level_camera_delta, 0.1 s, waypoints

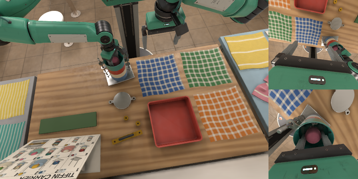R -155 596 410, 0 100 0, -37 0 -93, 55. L 76 385 338, 0 100 0, -99 0 -14, 110. Base. Camera 763, -6 93 36, 100 6 0

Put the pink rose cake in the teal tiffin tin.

R500500500500500500508 L500500500500500500500 B500499500
